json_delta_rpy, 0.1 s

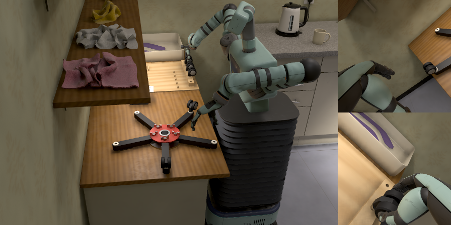R 248 -669 90, 8 -2 -100, -1 -100 2, 38, tips 13 13 105, 20 64 105, 6 64 105. L 360 468 312, 0 0 -100, -98 -18 0, 81, tips 13 10 103, 18 -89 104, 3 -90 105. Base. Camera 629 1634 1123, -9 -84 -54, -99 11 0

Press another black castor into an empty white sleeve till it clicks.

{"right": {"position": {"x": 0.1, "y": 0.0, "z": 5.2}, "grip": 0.29}}
